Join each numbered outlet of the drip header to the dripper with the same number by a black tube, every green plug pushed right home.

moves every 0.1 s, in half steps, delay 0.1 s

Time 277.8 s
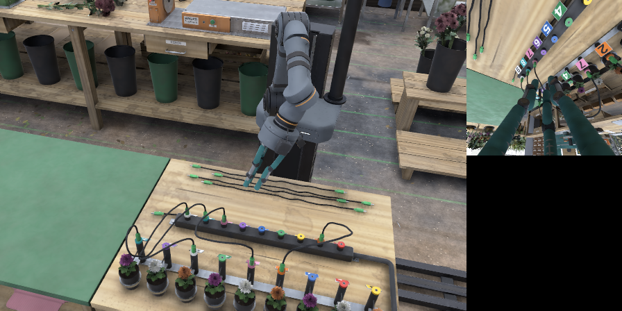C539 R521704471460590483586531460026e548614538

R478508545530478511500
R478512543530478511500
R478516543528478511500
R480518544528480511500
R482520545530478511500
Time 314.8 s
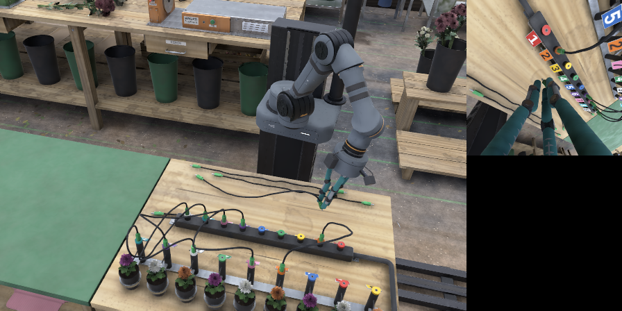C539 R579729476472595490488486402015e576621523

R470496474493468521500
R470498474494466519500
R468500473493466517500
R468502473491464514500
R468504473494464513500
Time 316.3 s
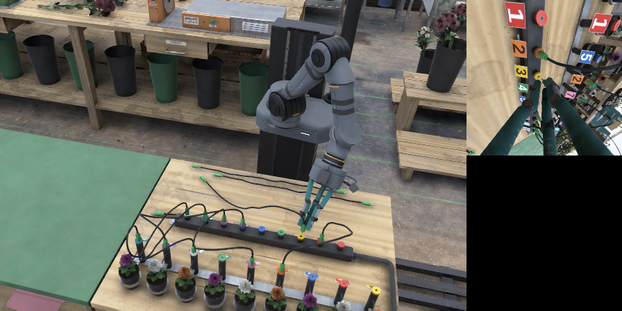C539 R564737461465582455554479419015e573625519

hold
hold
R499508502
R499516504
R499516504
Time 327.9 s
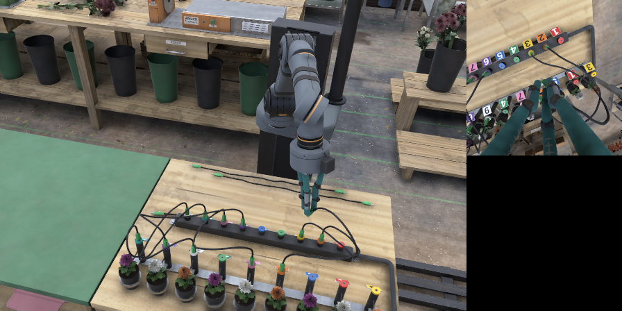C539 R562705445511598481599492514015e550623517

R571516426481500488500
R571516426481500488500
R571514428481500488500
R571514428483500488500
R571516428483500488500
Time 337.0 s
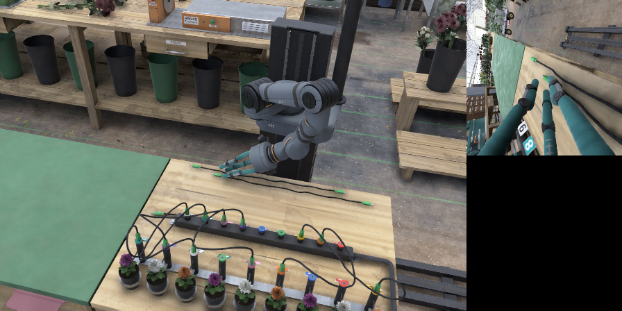C539 R500754540421557521550541577026e568655512

R482520503
R487518502
R493512502
hold
R496508501501500498490
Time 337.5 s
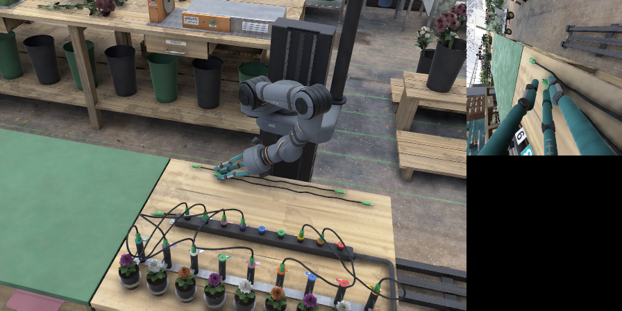C539 R496757541420557521549541577026e564659511

R496508501501500498490
R496508501501500498490
R495506503501500498478
R494504505
hold
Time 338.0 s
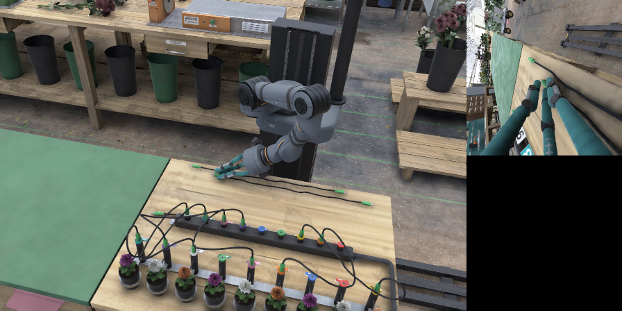C539 R496758541421558520549541577016e564659512

Re470492541
hold
Re470492541
Re470492541
Re470492541
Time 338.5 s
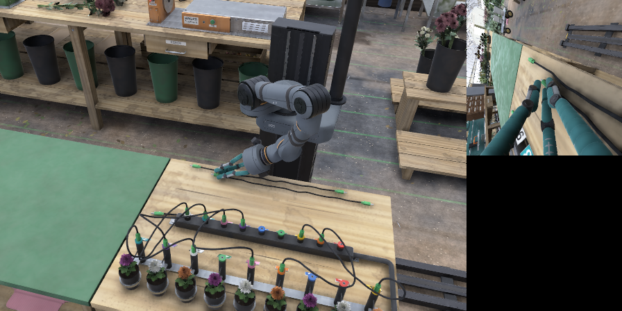C539 R496758541421558520549541577015e564659512

Re470492541
Re470492541
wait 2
R497492491499500496500e473478506
R494480477499500489500e445450514
R495466463497502482500
R498454453493502477500e407398551
R501450450490502472500e400392578
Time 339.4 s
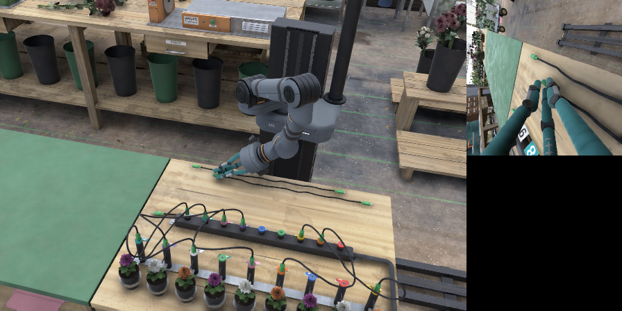C539 R495754537426564520553537576015e553648514

R504452453489502469500e408406589
R509460457489504467500e419428584
R516468463489506467500e436448578
R519472466487508467500e445458575
R520474469486510464500
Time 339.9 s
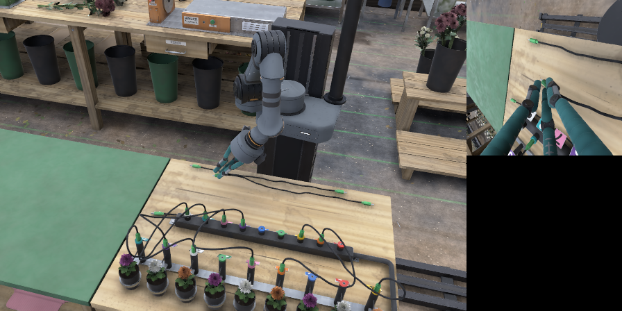C539 R497742524449585515565527571015e530625536

R520476469486510464500
R521478467485510466500
R524480463485510468500
R526480462485512468500
R525482462485514468500
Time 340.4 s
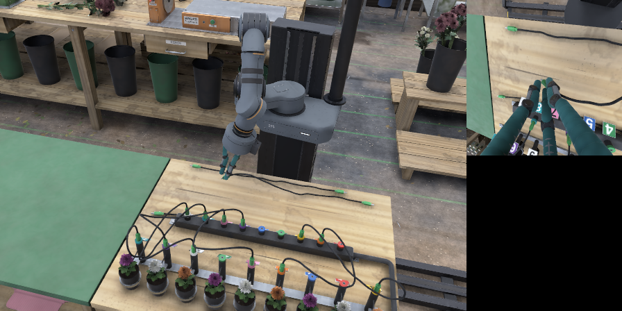C539 R503735514482598505579512560015e519618551

R525482460485514468500
R528484458482516469500
R530484457482518469500
R529486453482520471500
R530488451481520473500
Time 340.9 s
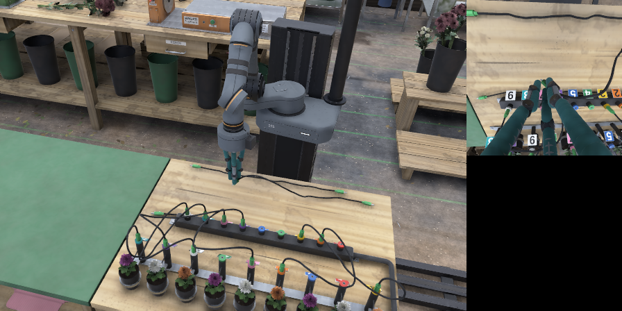C539 R510731504507599492588498548015e514618554

R532490449483524474500
R535492448482526476500
R536496444484526478500
R536498444483528480500
R537498442485530481500
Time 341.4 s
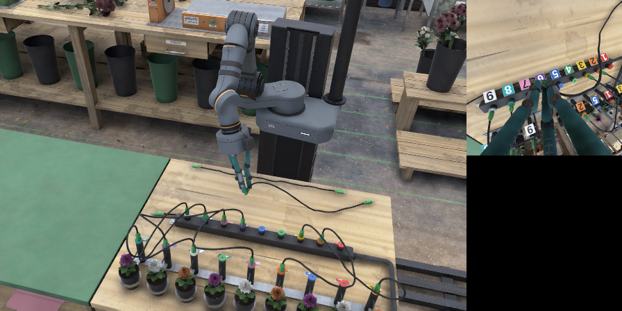C539 R518728490525593473594484529015e511620553

R539500443484532483500
R537506440485532487500
R534514444488532490500
R527526452490528491500
R520536464494522494500
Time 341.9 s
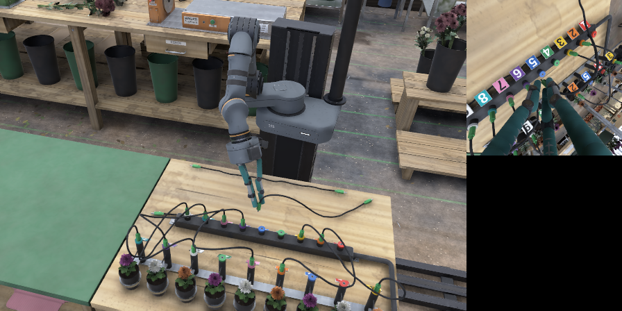C539 R527729473526585454596473504015e514623548

R510536480497514497500
R505528491499508497500
R503516499
hold
hold
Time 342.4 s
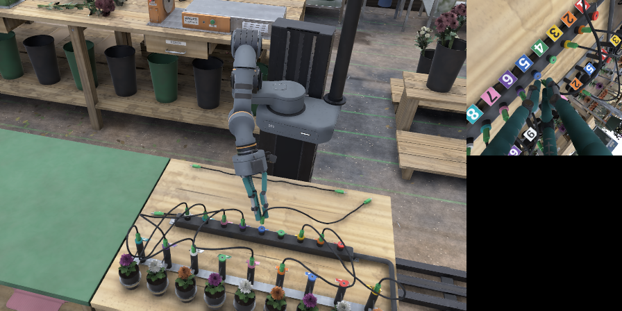C539 R529736468522582448595470493015e515630545

R502502501
hold
R502508501
R503514499
R503516499
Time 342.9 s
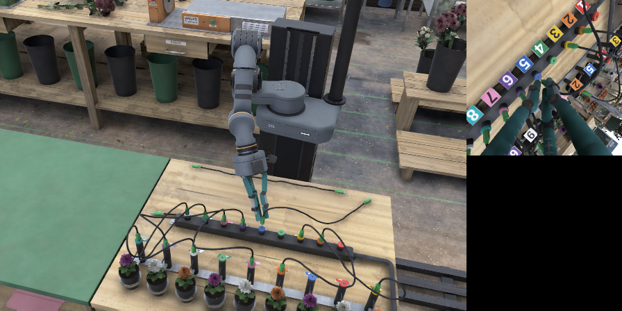C539 R529737468523582448595470493015e515631545

R500512500
R500512500
R500512500
R499516502
R499520504504500501500
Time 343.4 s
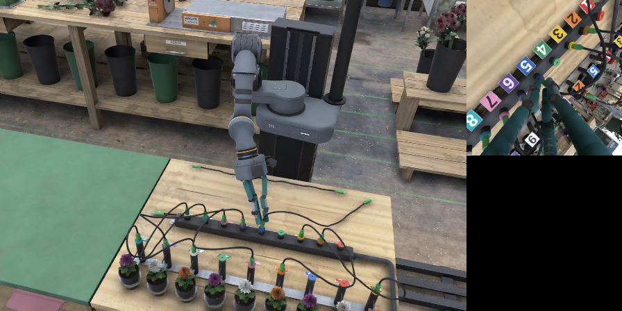C539 R530740468523582448595470493015e515634544

R501528504508500502500
R501536504
R500544506510500503500
R500550506512500502500
R501548504
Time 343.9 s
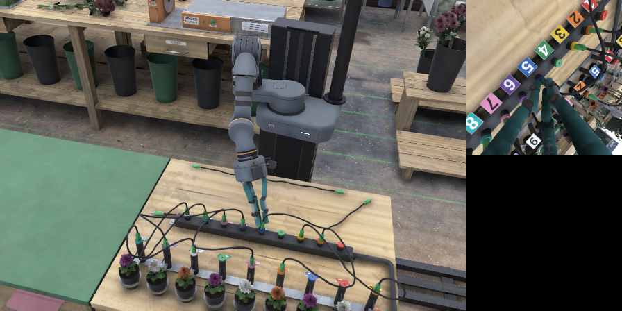C539 R530743468522582448595470493015e515636543

R500550506511498504500
hold
R501548504
R501534503510500503500
R502520501504500501500
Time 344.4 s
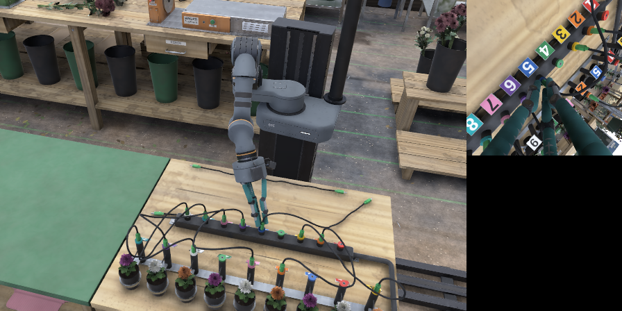C539 R529743468523582448595469493015e515637543

R502508501500500500500
R501498498498500499500
R501494498
hold
hold
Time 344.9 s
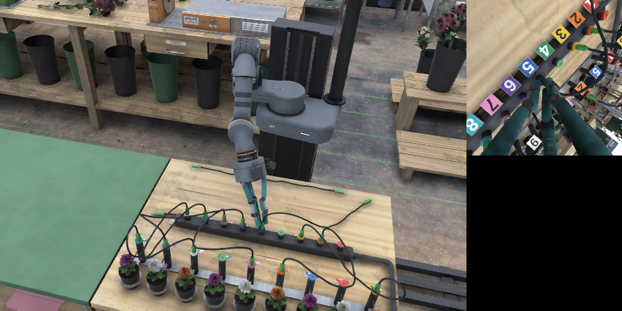C539 R529743468523582448595469493015e515637545

R501498498500500500511
R503500499
R501502498
R499502502
R497488510
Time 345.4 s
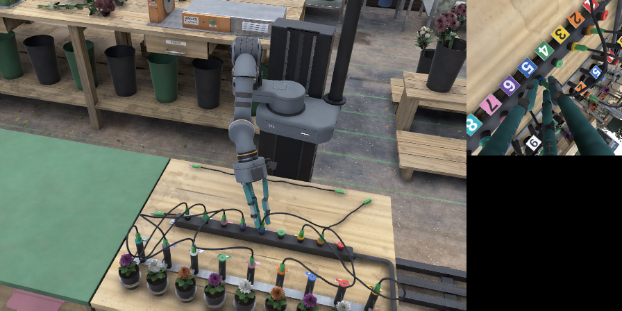C539 R530743468523582448595469493026e515636544

R496474520503500499500
R501458530509504497500
R512448537516510497500
R530454537523514494500
R546464533530518492500e537444488
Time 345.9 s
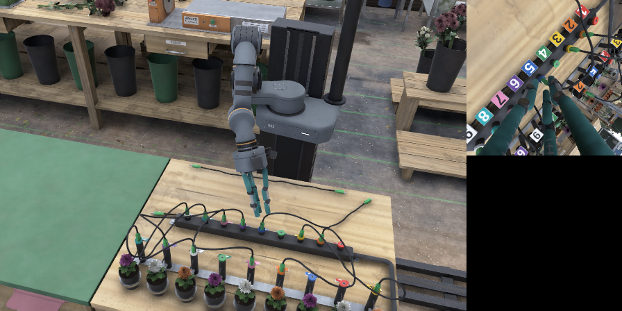C539 R530734474523584452594468488026e516626547

R555476525534520492500e546462481
R554484521533520494500
R555492519534520492500
R555492517534520492500
R555492517533520494500
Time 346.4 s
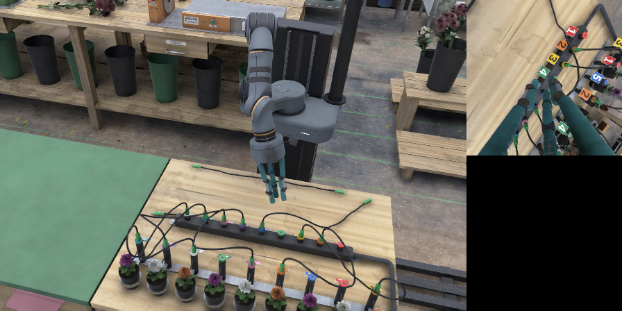C539 R544727480524593472587467463026e526617543

R556492515533520494500
R557496513531520493500
R558498514532522491500
R559498512532520491500
R560500510532520491500
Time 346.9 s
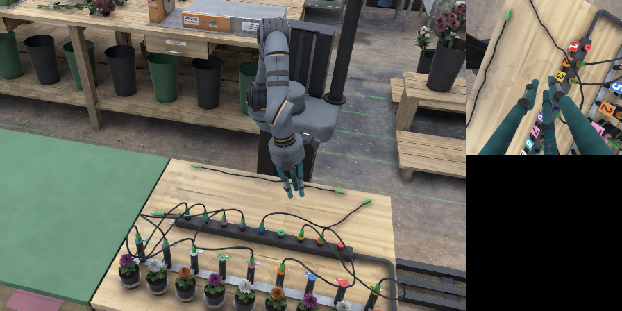C539 R559725485528596496575476439026e535618534

R560504510530520491500
R560506510530520491500
R560508510530520491500
R562510509530520491500
R563514507530520491500
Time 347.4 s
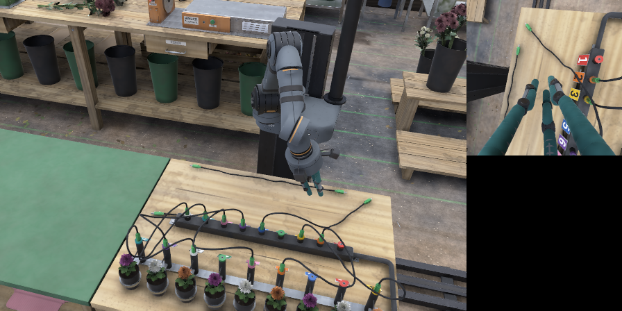C539 R575726487537591518561491421026e542623520

R563516507530520491500
R563518507530520491500
R563520505530520491500
R565524506530520491500
R566528504530520491500
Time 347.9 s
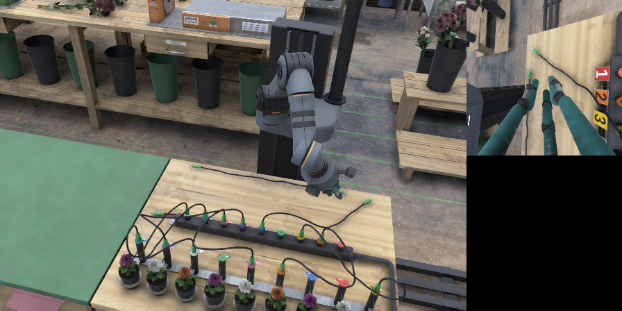C539 R594731489550578537544514411026e550635503

R565534506530520491500
R565538508530520491500
R561546519526518491500
R554552529521516494500
R537548535514512496500
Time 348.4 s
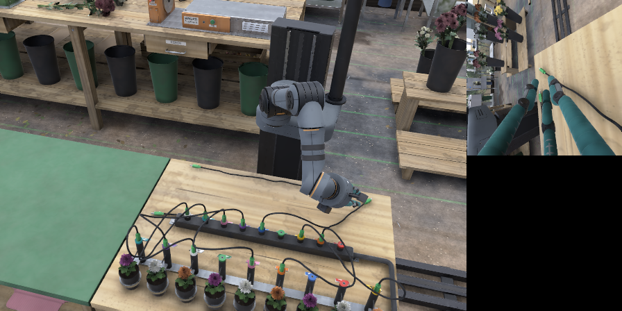C539 R610741492562563547531534412026e556647493

R523540534508508496500
R514530528
R509522519502502501500
R503510509
hold
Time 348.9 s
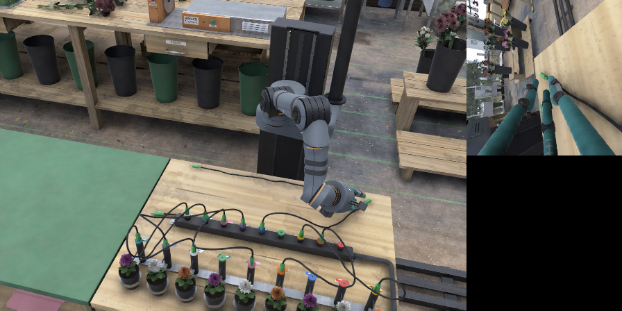C539 R617751499567557547526541413026e561655489

hold
hold
R512504510
R526508518500498500500
R538512526500496500500
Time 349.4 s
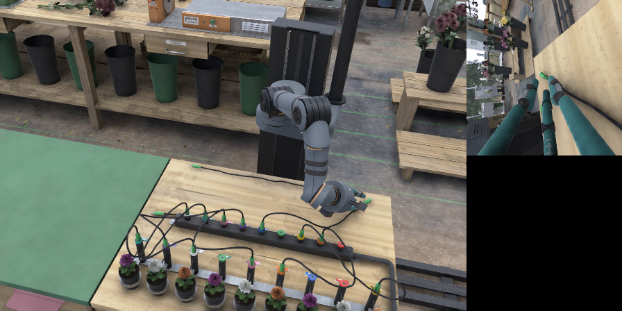C539 R618752501567557547526541413026e563655490

R541514530
R532516525500498500500
R522518515
R515520511
R512520508
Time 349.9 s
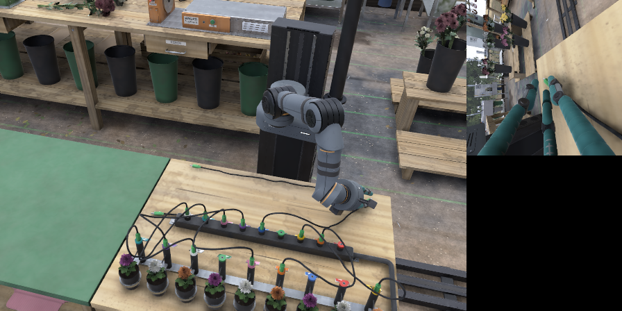C539 R627755507566557549528541413026e570657490

R507512504
R503506503
R503506503500500500490
R503506503500500500490
R503506503500500500490
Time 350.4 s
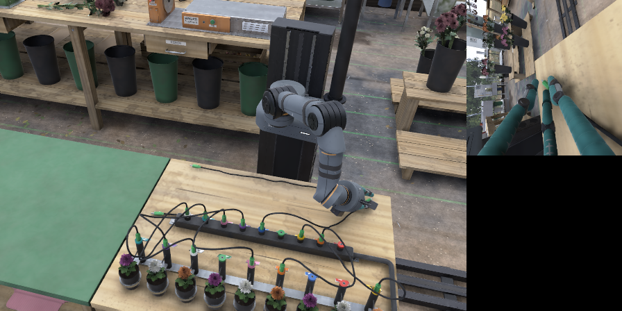C539 R628757508566557549528541413024e572659489

R501502504500498500481
R501502504
hold
hold
hold
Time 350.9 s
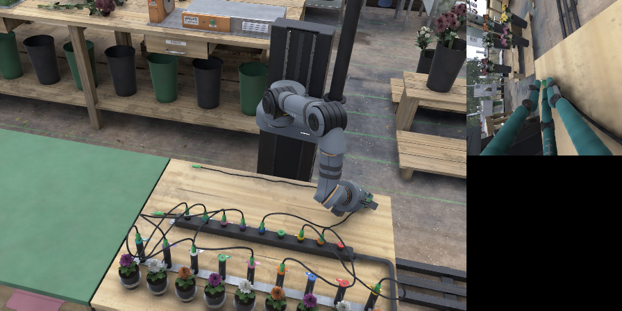C539 R628758508566557549529541413016e572660489

hold
hold
R497490491499500504500
R491478476495500509500
R486464458489500515500
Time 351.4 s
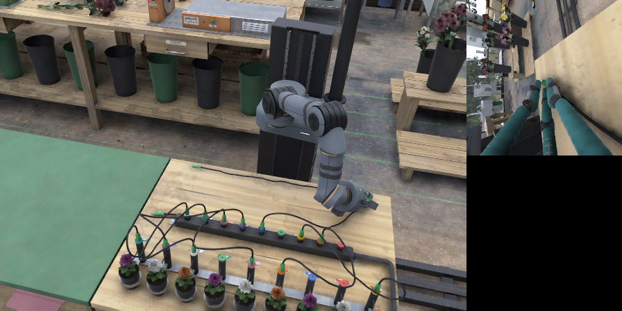C539 R628757508565558549529541413014e572659490

R481452446484500518500
R473440437480496523500
R464432432478492524500
R458428433475488526500
R454426433476486524500
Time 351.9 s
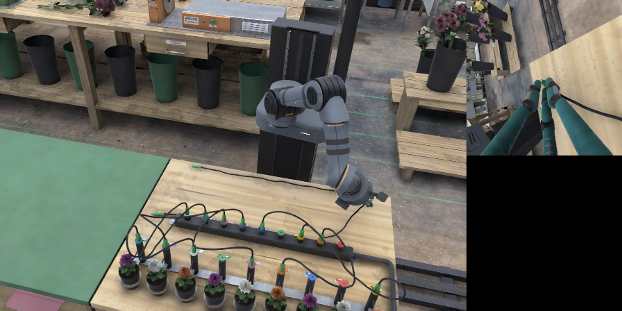C539 R622743493552575540524532408014e569641498

R453426435474484523500
R451428435473484525500
R453430437475484526500
R451434435473484525500
R449442434474484523500
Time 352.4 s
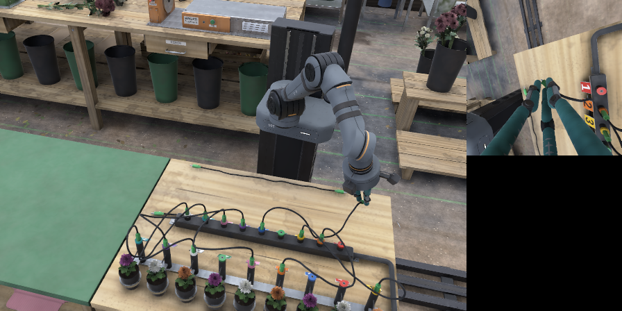C539 R608721474527594523532513406014e568629509

R449448434474484523500
R448456431472484523500
R447464429470482522500
R445472428471484520500
R443480428471484520500
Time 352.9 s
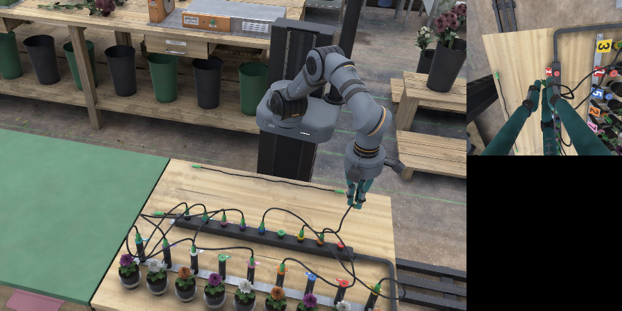C539 R595710457507600502544499410014e569627511

R443488426469484518500
R443494426469484518500
R442502425467484517500
R440508423468482515500
R438516422468482515500
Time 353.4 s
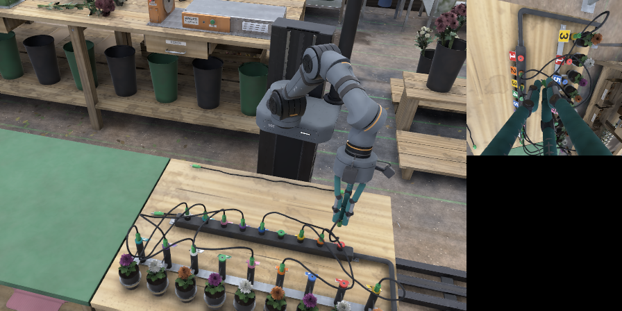C539 R580707437492596475558484420014e566626511

R440522423469482513500
R448534431471484512500
R455544442476486509500
R473552464484488505500
R488554484491492501500e486520485
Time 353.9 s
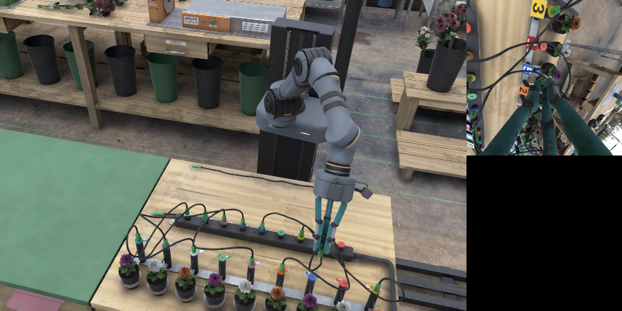C539 R564715417487584448572472437014e559630508

R497544497496496501500
R499530502
R501516503
hold
hold
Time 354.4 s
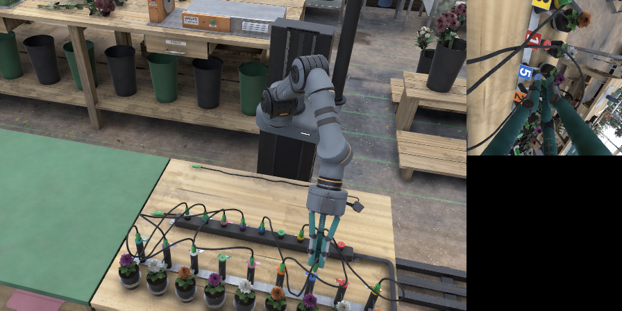C539 R563724416488583445574471440014e558632506

hold
hold
R496508499
R495516496497500501500
R497518497
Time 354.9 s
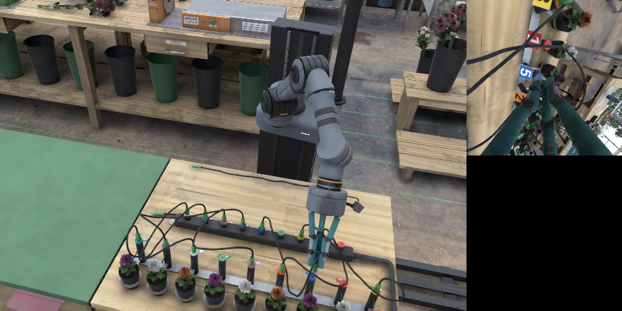C539 R563724416488583445574471439014e558632505

R500514500
R499512502
R500512500
R500516500503498499500
R501522503504500499500
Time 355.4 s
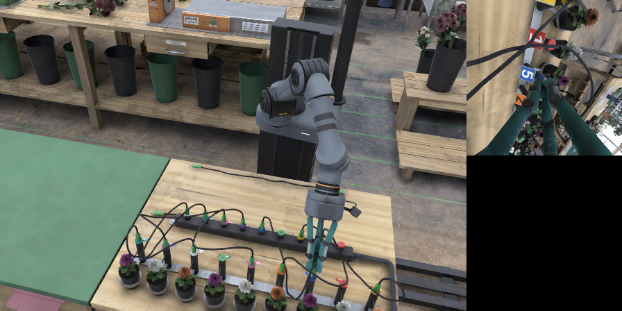C539 R562728416487582444574470440014e558634504

R501532504506500500500
R501542504508500500500
R500550506511500499500
R498556508513500498500
R498560508515500498500
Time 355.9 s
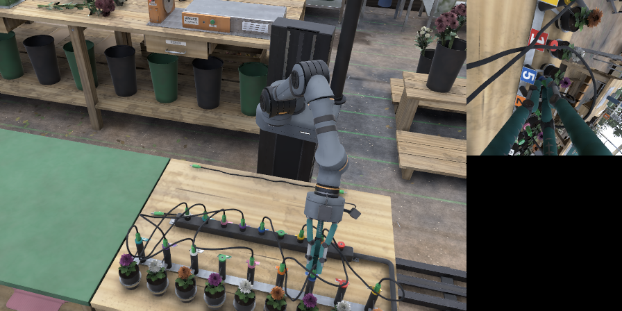C539 R563730416488582444575470440015e559636502

R498556508
hold
R498552506
R499536504508502500500
R497520501504502501500
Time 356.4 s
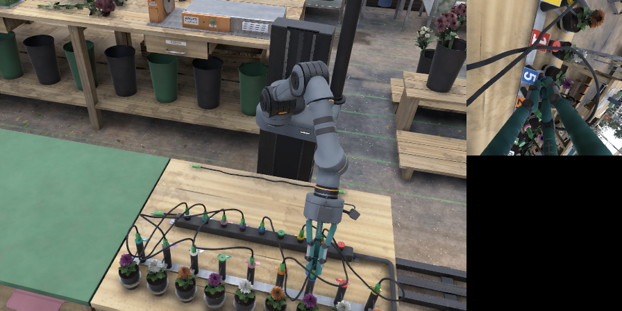C539 R563731416489583445575471441015e558636502

R499506497500502500500
R499494496498500499500
R499492496
hold
hold
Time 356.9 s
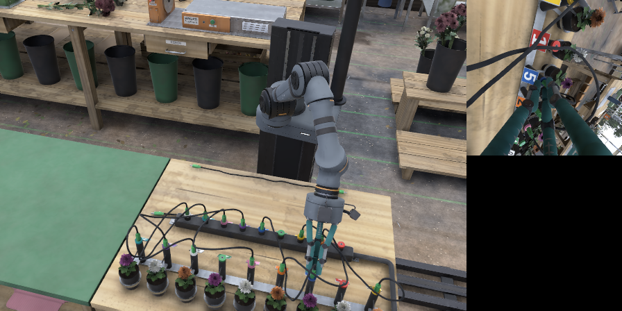C539 R563731416488582445575471440015e558635503

R499496496497500501511
R499498497
hold
R500500500500500500500
R504490508
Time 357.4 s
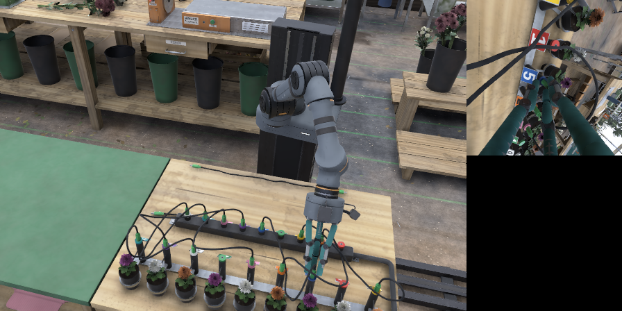C539 R562731416488582444575470440026e558635503

R505474518
R507456531
R508440542
R511426552503502499500
R515420561503504497500
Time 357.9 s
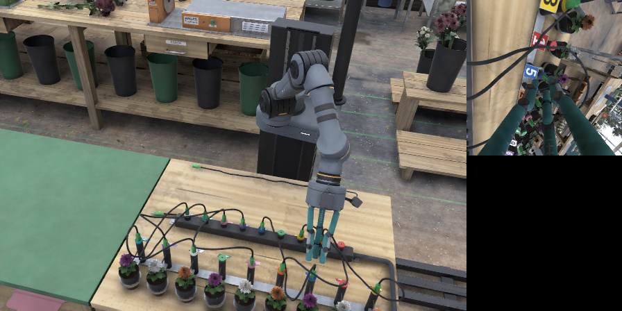C539 R564720423488582444575470440026e557626514

R517430568507508492500
R518444570511514485500
R517462566515518479500
R516476562518520476500
R516486557519522472500
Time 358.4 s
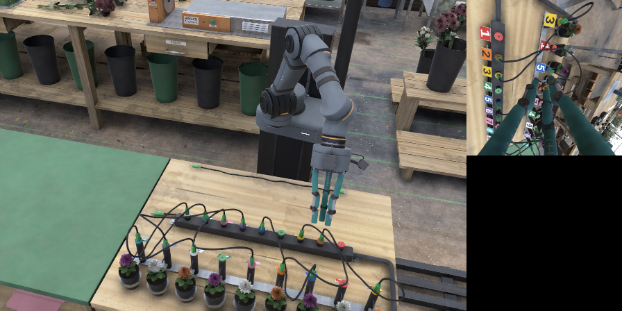C539 R568705439492586450566467432026e555619527

R517494553519522472500
R516498551519522472500
R515502553519522472500
R515504553518522474500
R515506553517522474500
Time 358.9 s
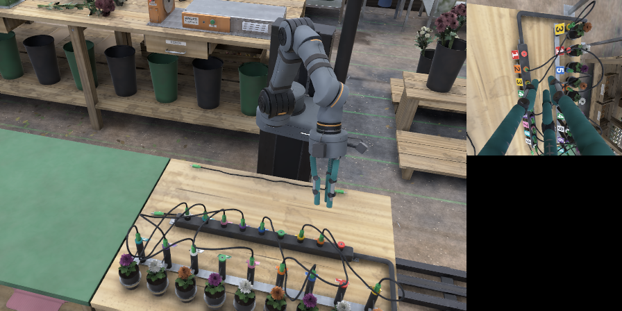C539 R572703455507594466539466414026e549616535

R513508552517522472500
R513510552517522472500
R511516552518522474500
R513518552518520474500
R513520552517520474500
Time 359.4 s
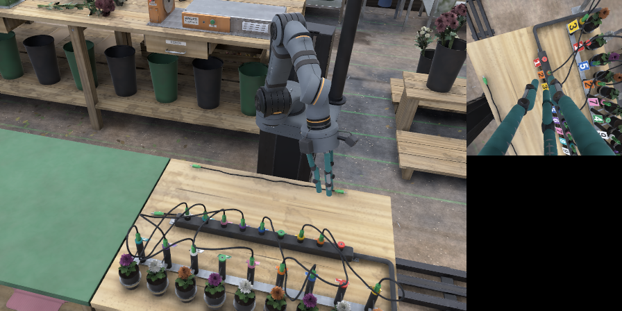C539 R576706469525594477512474404026e543615540

R513524552517522474500
R513528552519522472500
R513530552519520472500
R513534552517520474500
R514536555517522474500
